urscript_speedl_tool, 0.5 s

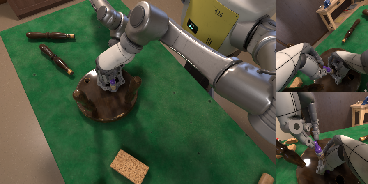R -69 598 330, 31 64 -70, -91 0 -41, 7, tips 17 35 122, 19 67 124, 7 48 68, -11 46 60. L -69 516 332, 1 100 0, 91 0 41, 3, tips 17 -38 133, 17 -65 134, 7 -47 80, -11 -44 70. Camera 640, 3 88 47, 100 -4 0

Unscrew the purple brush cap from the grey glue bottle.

speedl(in_tool([0.000, 0.000, 0.000, 0.00, 0.00, 0.00]), a=5) # right
rq_move(255) # right
set_thumb([0.000, 0.000, 0.000]) # right
set_index([0.000, 0.000, 0.000]) # right
set_middle([0.000, 0.000, 0.000]) # right
set_ring([0.000, 0.000, 0.000]) # right
speedl(in_tool([0.001, -0.001, 0.029, 0.00, 0.00, 0.00]), a=5) # left
rq_move(255) # left
set_thumb([-0.001, 0.004, 0.003]) # left
set_index([0.000, -0.001, 0.001]) # left
set_middle([0.000, 0.000, -0.003]) # left
set_ring([0.000, 0.000, -0.004]) # left
